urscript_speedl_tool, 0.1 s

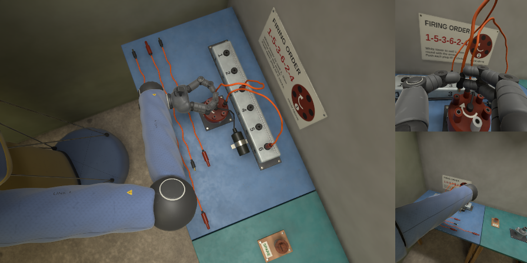R 75 950 323, 98 6 20, 21 -9 -97, 5, tips 0 -14 158, 15 13 160, -15 14 160. Base. Camera 1121, 0 98 18, 100 0 0

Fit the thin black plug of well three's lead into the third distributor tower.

speedl(in_tool([-0.043, 0.001, 0.046, -0.01, 0.04, 0.02]), a=5)
rq_move(255)
set_thumb([0.000, 0.000, 0.000])
set_index([0.000, 0.000, 0.000])
set_middle([0.000, 0.000, 0.000])
set_base([0.000, -0.001, -0.01])
